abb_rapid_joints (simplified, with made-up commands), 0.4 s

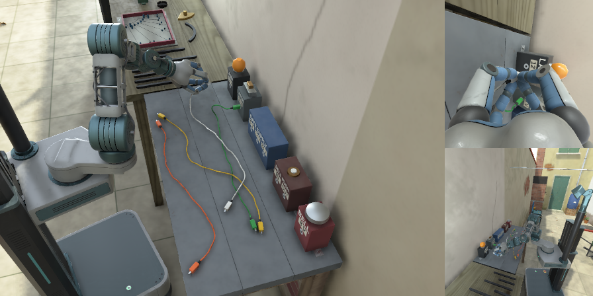R joints 33 -90 25 117 46 3 90, 639 138 89, 81 -8 -58, 34 -74 58, 6, tips 0 -18 155, 9 0 152, 0 7 152, -18 0 155. Torso joints 514. Camera 48 -985 990, 36 60 -71, 86 -52 0
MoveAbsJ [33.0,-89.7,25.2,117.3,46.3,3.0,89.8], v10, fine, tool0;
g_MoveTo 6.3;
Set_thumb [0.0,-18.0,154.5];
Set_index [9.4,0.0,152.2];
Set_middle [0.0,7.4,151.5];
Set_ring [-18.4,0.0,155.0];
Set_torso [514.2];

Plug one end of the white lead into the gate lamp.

MoveAbsJ [29.8,-81.7,37.2,103.4,49.6,7.3,91.3], v150, fine, tool0;
g_MoveTo 0.0;
Set_thumb [0.0,3.6,140.9];
Set_index [-18.3,0.0,130.4];
Set_middle [0.0,-19.0,129.9];
Set_ring [16.2,0.0,129.3];
